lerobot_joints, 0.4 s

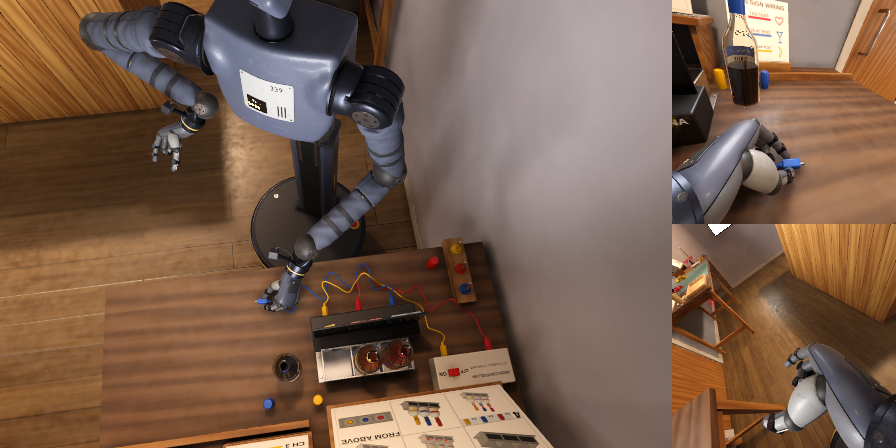R joints -15 67 -73 139 -37 -102 -145, 220 -333 164, 82 3 -57, -20 -92 -35, 53, tips 15 0 124, 15 93 125, 6 43 74, -10 40 66, -22 39 59. L joints -7 14 -29 90 -21 -27 94, 468 80 16, 33 -59 -73, -87 -49 0, 4, tips 13 -32 124, 17 -59 125, 6 -44 70, -10 -40 61, -21 -39 55. Torso joints 923. Base. Camera 639 341 1350, -33 -11 -94, -36 93 2
{"right_j1.pos": -15.3, "right_j2.pos": 67.1, "right_j3.pos": -72.5, "right_j4.pos": 138.7, "right_j5.pos": -36.8, "right_j6.pos": -102.2, "right_j7.pos": -145.0, "right_grip.pos": 55, "right_thumb_x.pos": 14.7, "right_thumb_y.pos": 0.1, "right_thumb_z.pos": 124.3, "right_index_x.pos": 15.0, "right_index_y.pos": 93.1, "right_index_z.pos": 125.3, "right_middle_x.pos": 6.5, "right_middle_y.pos": 43.2, "right_middle_z.pos": 74.3, "right_ring_x.pos": -10.1, "right_ring_y.pos": 40.2, "right_ring_z.pos": 66.2, "right_little_x.pos": -21.6, "right_little_y.pos": 39.0, "right_little_z.pos": 59.4, "left_j1.pos": -7.4, "left_j2.pos": 13.8, "left_j3.pos": -29.0, "left_j4.pos": 89.6, "left_j5.pos": -21.4, "left_j6.pos": -26.5, "left_j7.pos": 93.7, "left_grip.pos": 5, "left_thumb_x.pos": 12.9, "left_thumb_y.pos": -32.0, "left_thumb_z.pos": 124.0, "left_index_x.pos": 16.7, "left_index_y.pos": -58.8, "left_index_z.pos": 125.4, "left_middle_x.pos": 6.2, "left_middle_y.pos": -43.8, "left_middle_z.pos": 69.8, "left_ring_x.pos": -9.8, "left_ring_y.pos": -39.7, "left_ring_z.pos": 61.5, "left_little_x.pos": -21.2, "left_little_y.pos": -39.1, "left_little_z.pos": 55.2, "t1.pos": 922.9, "forward.pos": 0.0, "left.pos": 0.0, "turn_left.pos": 0.0}

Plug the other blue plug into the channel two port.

{"right_j1.pos": -15.3, "right_j2.pos": 67.1, "right_j3.pos": -72.5, "right_j4.pos": 138.7, "right_j5.pos": -36.7, "right_j6.pos": -102.2, "right_j7.pos": -145.0, "right_grip.pos": 55, "right_thumb_x.pos": 14.7, "right_thumb_y.pos": 0.2, "right_thumb_z.pos": 124.3, "right_index_x.pos": 15.1, "right_index_y.pos": 93.3, "right_index_z.pos": 125.3, "right_middle_x.pos": 6.4, "right_middle_y.pos": 43.1, "right_middle_z.pos": 74.4, "right_ring_x.pos": -10.1, "right_ring_y.pos": 40.2, "right_ring_z.pos": 66.4, "right_little_x.pos": -21.4, "right_little_y.pos": 39.1, "right_little_z.pos": 59.5, "left_j1.pos": -7.4, "left_j2.pos": 13.8, "left_j3.pos": -28.9, "left_j4.pos": 89.5, "left_j5.pos": -21.4, "left_j6.pos": -26.5, "left_j7.pos": 93.7, "left_grip.pos": 10, "left_thumb_x.pos": 13.9, "left_thumb_y.pos": -29.1, "left_thumb_z.pos": 124.5, "left_index_x.pos": 15.7, "left_index_y.pos": -63.6, "left_index_z.pos": 125.5, "left_middle_x.pos": 6.2, "left_middle_y.pos": -43.9, "left_middle_z.pos": 72.1, "left_ring_x.pos": -9.8, "left_ring_y.pos": -39.7, "left_ring_z.pos": 63.6, "left_little_x.pos": -21.3, "left_little_y.pos": -39.1, "left_little_z.pos": 57.3, "t1.pos": 922.8, "forward.pos": 0.0, "left.pos": 0.0, "turn_left.pos": 0.0}
